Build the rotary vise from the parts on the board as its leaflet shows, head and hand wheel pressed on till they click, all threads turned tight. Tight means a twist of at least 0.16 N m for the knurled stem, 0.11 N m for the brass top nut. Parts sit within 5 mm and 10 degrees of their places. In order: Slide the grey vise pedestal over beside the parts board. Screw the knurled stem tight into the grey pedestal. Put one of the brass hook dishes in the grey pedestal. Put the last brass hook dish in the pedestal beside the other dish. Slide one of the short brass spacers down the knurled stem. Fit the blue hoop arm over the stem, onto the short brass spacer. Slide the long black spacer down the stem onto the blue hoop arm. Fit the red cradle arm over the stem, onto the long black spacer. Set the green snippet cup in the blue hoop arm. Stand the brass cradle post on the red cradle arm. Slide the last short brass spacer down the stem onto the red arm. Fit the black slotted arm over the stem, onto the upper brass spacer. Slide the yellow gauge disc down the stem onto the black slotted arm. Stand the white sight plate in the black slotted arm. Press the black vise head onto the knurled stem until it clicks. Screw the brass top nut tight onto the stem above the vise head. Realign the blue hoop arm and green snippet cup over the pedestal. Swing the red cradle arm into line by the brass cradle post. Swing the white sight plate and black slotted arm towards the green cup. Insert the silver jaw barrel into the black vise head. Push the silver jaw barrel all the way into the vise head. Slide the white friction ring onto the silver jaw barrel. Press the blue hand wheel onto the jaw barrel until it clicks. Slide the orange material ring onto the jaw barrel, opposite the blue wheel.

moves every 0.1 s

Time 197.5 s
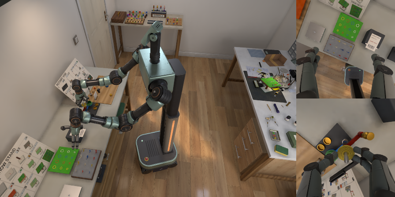C548 R353807508498600499426497433036t500473645i512526646m488525646e431747530 L376763399471596493477500597126t500575645i512426647m488426647e459749419

R501500501
hold
hold
hold
Rt500506499i500496499m500496499
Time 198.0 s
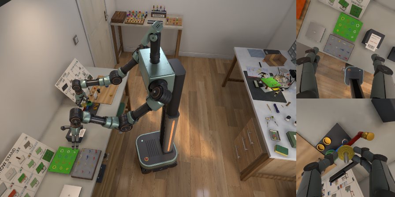C548 R353807508498600499426497433036t500473645i512526646m488525646e431747530 L376763399471596493477500597126t500575645i512426647m488426647e459749419

Rt500501500i500499500m500499500
Rt500498500i500502500m500502500
Rt500497500i500503500m500503500
Rt500496500i500504500m500504500
